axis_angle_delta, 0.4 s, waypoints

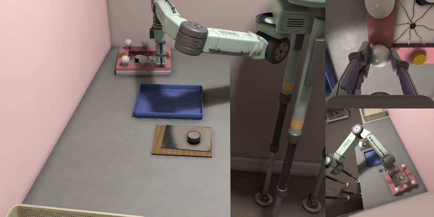R 663 -134 74, 0 0 -100, 12 -99 0, 35. Base. Camera 433 1373 860, 12 -81 -57, -99 -14 -2

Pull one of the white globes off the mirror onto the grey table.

position: 0.0 0.1 0.8; rotation: 0.98 -0.05 -0.17 0.1; gripper: 2.6
base: 0.0 0.0 0.0
